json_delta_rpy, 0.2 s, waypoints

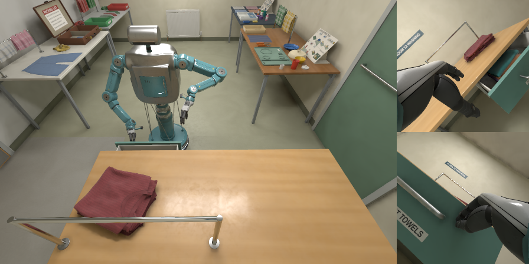R 511 -138 720, 81 25 -54, 51 16 84, 0, tips 15 41 124, 21 51 125, 4 46 123. L 444 262 915, 37 -9 -93, -90 22 -38, 88, tips 15 5 124, 21 -99 126, 4 -98 126. Base. Camera 1414 387 1793, -70 -2 -72, -2 100 -1

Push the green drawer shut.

{"right": {"position": {"x": 25.2, "y": -2.4, "z": -0.8}, "rotation": {"roll": 0.5, "pitch": -0.5, "yaw": -2.0}, "thumb": {"thumb_x": 0.6, "thumb_y": 3.3, "thumb_z": -1.1}, "index": {"index_x": -0.3, "index_y": -2.3, "index_z": -0.9}, "middle": {"middle_x": -0.7, "middle_y": 4.8, "middle_z": 2.3}}, "left": {"position": {"x": 0.9, "y": -0.2, "z": -0.5}, "rotation": {"roll": 0.0, "pitch": 0.1, "yaw": 0.0}, "thumb": {"thumb_x": 0.1, "thumb_y": 0.0, "thumb_z": 0.0}, "index": {"index_x": -0.1, "index_y": 0.1, "index_z": 0.0}, "middle": {"middle_x": 0.0, "middle_y": -0.2, "middle_z": 0.0}}, "base": {"forward": 0.1, "left": 0.2, "turn_left": 0.0}}
